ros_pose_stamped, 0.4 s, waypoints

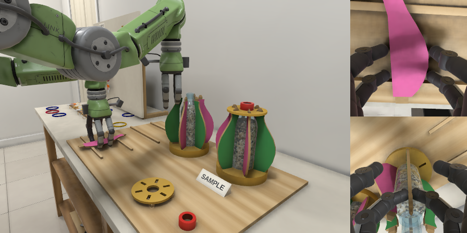R 537 -110 923, 3 2 -100, 68 73 4, 59, tips 18 -38 146, 18 37 147, -18 9 143, -18 -6 142. L 399 93 775, 0 0 -100, -15 -99 0, 49, tips 18 32 147, 18 -32 147, -18 -32 147, -18 32 146. Base. Camera 35 -583 1066, 71 65 -27, 67 -74 1
right_pose: {position: {x: 0.5368, y: -0.1097, z: 0.9234}, orientation: {x: 0.367, y: 0.930, z: 0.017, w: 0.011}}
right_gripper: {position: 0.0591}
right_thumb: {thumb_x: 0.0184, thumb_y: -0.0377, thumb_z: 0.1464}
right_index: {index_x: 0.0184, index_y: 0.0374, index_z: 0.1465}
right_middle: {middle_x: -0.0184, middle_y: 0.0094, middle_z: 0.1430}
right_ring: {ring_x: -0.0184, ring_y: -0.0063, ring_z: 0.1417}
left_pose: {position: {x: 0.3991, y: 0.0929, z: 0.7752}, orientation: {x: 0.997, y: -0.076, z: 0.000, w: 0.001}}
left_gripper: {position: 0.0485}
left_thumb: {thumb_x: 0.0182, thumb_y: 0.0322, thumb_z: 0.1465}
left_index: {index_x: 0.0184, index_y: -0.0324, index_z: 0.1465}
left_middle: {middle_x: -0.0184, middle_y: -0.0323, middle_z: 0.1467}
left_ring: {ring_x: -0.0184, ring_y: 0.0323, ring_z: 0.1463}
base: {forward: 0.0000, left: 0.0000, turn_left: 0.000}

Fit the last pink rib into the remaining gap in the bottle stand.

right_pose: {position: {x: 0.5373, y: -0.1096, z: 0.9179}, orientation: {x: 0.367, y: 0.930, z: 0.023, w: 0.014}}
right_gripper: {position: 0.0595}
right_thumb: {thumb_x: 0.0184, thumb_y: -0.0378, thumb_z: 0.1464}
right_index: {index_x: 0.0184, index_y: 0.0377, index_z: 0.1465}
right_middle: {middle_x: -0.0184, middle_y: -0.0048, middle_z: 0.1356}
right_ring: {ring_x: -0.0184, ring_y: 0.0077, ring_z: 0.1342}
left_pose: {position: {x: 0.3990, y: 0.0930, z: 0.7749}, orientation: {x: 0.997, y: -0.076, z: 0.001, w: 0.001}}
left_gripper: {position: 0.0484}
left_thumb: {thumb_x: 0.0181, thumb_y: 0.0323, thumb_z: 0.1465}
left_middle: {middle_x: -0.0184, middle_y: -0.0324, middle_z: 0.1467}
left_ring: {ring_x: -0.0184, ring_y: 0.0322, ring_z: 0.1463}
base: {forward: 0.0004, left: -0.0003, turn_left: 0.000}
